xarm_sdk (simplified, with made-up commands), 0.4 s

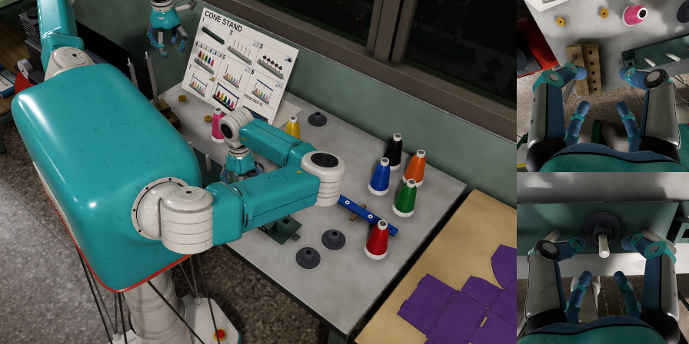R 328 -10 103, 1 -4 -100, -55 -84 3, 55, tips 0 -37 123, 38 0 123, 0 31 123, -31 0 123. L 360 392 326, 1 0 -100, 66 -75 0, 58, tips 0 35 123, 35 0 123, 0 -36 123, -36 0 123. Base. Camera -171 -786 1116, 40 56 -72, 81 -59 -1
right.set_servo_cartesian([328.5, -10.1, 103.5, 178.3, -1.5, -33.2])
right.set_gripper_position(369)
right.move_thumb(0.0, -37.2, 123.0)
right.move_index(38.5, 0.0, 123.2)
right.move_middle(0.0, 31.0, 122.8)
right.move_ring(-30.9, 0.0, 123.1)
left.set_servo_cartesian([359.8, 392.3, 325.7, 179.8, -0.2, 41.3])
left.set_gripper_position(389)
left.move_thumb(0.0, 35.3, 123.4)
left.move_index(35.4, 0.0, 123.3)
left.move_middle(0.0, -35.8, 123.2)
left.move_ring(-36.0, 0.0, 122.7)
base.move(0.0, 0.0, 0.0)

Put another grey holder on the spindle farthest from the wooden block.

right.set_servo_cartesian([338.2, -57.2, 155.1, 178.3, -1.0, -33.2])
right.set_gripper_position(351)
right.move_thumb(0.0, -32.7, 123.1)
right.move_index(33.4, 0.0, 123.1)
right.move_middle(0.0, 32.2, 122.8)
right.move_ring(-32.4, 0.0, 123.3)
left.set_servo_cartesian([359.8, 392.3, 325.5, 179.8, -0.2, 41.3])
left.set_gripper_position(390)
left.move_thumb(0.0, 36.1, 123.3)
left.move_index(35.9, 0.0, 123.3)
left.move_middle(0.0, -35.9, 123.2)
left.move_ring(-36.1, 0.0, 122.6)
base.move(-0.2, 0.0, 0.0)
